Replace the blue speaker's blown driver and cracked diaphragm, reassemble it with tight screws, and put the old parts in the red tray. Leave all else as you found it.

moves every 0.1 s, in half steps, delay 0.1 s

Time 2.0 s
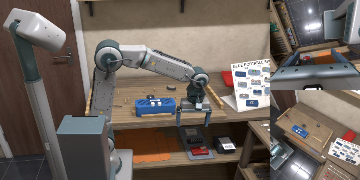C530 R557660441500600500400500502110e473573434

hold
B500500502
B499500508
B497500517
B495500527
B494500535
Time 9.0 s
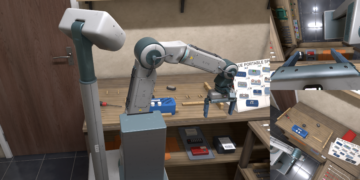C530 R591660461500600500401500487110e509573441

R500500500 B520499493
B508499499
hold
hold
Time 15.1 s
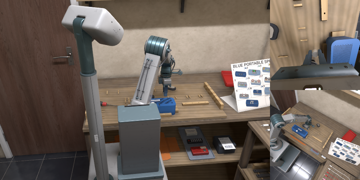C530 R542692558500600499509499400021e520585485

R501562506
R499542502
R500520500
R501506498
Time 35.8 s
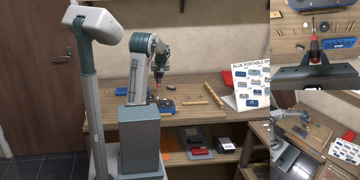C530 R532666571497593537400500492032e504577474

hold
hold
R500496486496500499500
R502494470490500500500
R503490463486500500500
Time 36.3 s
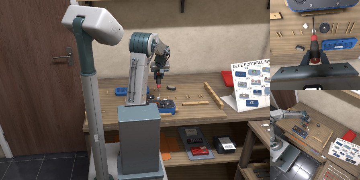C530 R532666570497593536400500491032e503576473

R506488460480500498500
R504486459475500497500
R504488459475500497500
R503490456475500497500
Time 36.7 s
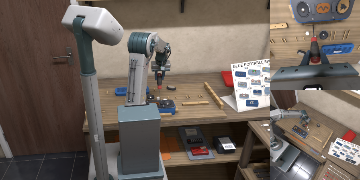C530 R533663562498597524400500491032e502576471

R504492455475500497500
R505494457475500497500
R505496457475500497500
R503496461480500498500
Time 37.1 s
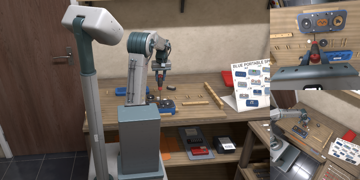C530 R533662554499599510400500491032e502575470

R504496466484500499500
R500488486488502499500
R498478506493512500500
R499466509496550499500
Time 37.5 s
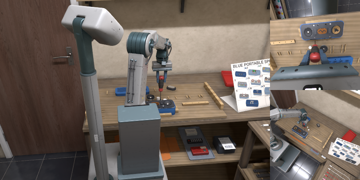C530 R534660548500600501400500492031e501575469

R499458504500588500500
R500454500503606499500
R500458500501610498500
R500462500500610500500
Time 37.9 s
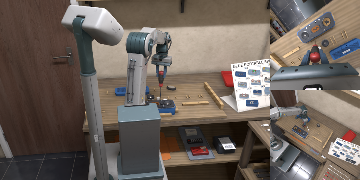C530 R534651549500600499417501555031e500575469

R500466500500610500500
R501470496500610500500
R504474491500610500500
R508482481501610498500
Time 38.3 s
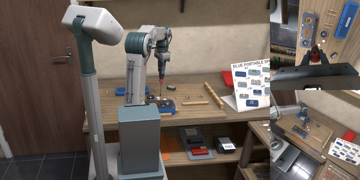C530 R534644548500600499484501599031e499575468

R511488474501610498500
R510494471500610500500
R511496474500610500500
R508500481500610500500
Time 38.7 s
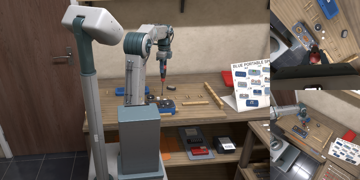C530 R536642543500600500562500578031e498573463

R502500489500602500500
R501500496500564500500
R500500500
hold
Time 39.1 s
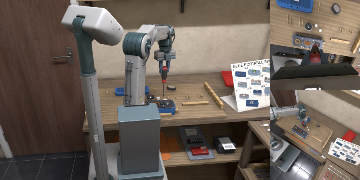C530 R537642541500600500595500532031e498573462

R500500500500500500500
hold
R492508497497494501500
R485516494497486501500
R488518497497482501500
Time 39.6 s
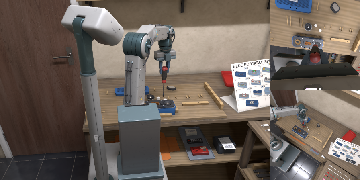C530 R536642541500600499595500532031e498573462

R494518498500482500500
R498522499
R500522500500488500500
R500514500500450500500
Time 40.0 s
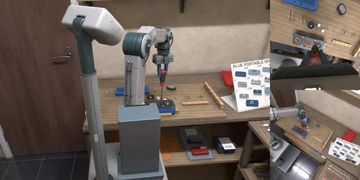C530 R534647540500600499590500543031e498573462

R501512498500406500500
R501512498498384499500
R500510500498380499500
R501510498498380499500
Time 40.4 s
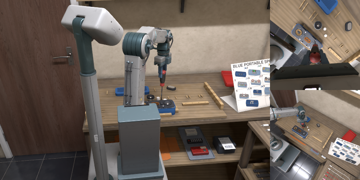C530 R534647540500600500552500585031e498573461

R501510498498380499500
R501510498498380499500
R503508499498378499500
R503508499498378499500
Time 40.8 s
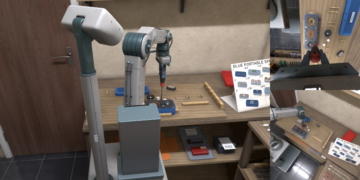C530 R534648540501600500456500590031e498573460

R503508499500380500500
R503508499498380499500
R503508499498380499500
R503508499500380500500
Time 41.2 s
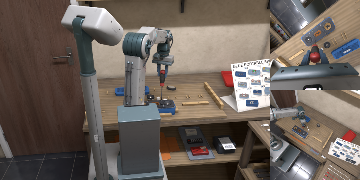C530 R534648540500600501402500521031e498573460

R503508499500380500500
R502508501499380497500
R501508503499378497500
R502508501501378498500
